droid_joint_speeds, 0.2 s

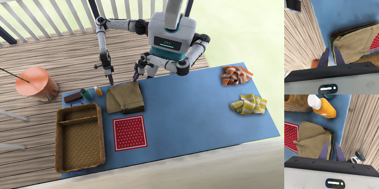R joints 92 83 -99 112 -93 61 90, 461 -371 76, 33 18 -93, -81 -45 -38, 24. L joints 101 -13 -105 98 70 -65 55, 367 -197 81, 36 -28 -89, 86 47 20, 24. Torso joints 329. Base. Camera 934 105 1296, -34 -15 -93, -33 94 -3

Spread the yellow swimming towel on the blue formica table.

[0.19, -0.11, 0.16, 0.02, 0.12, 0.49, 0.12, 0.81, 0.18, 0.16, 0.19, 0.13, 0.30, -0.05, -0.11, 0.81, 0.006, 0.000, 0.000, 0.00]
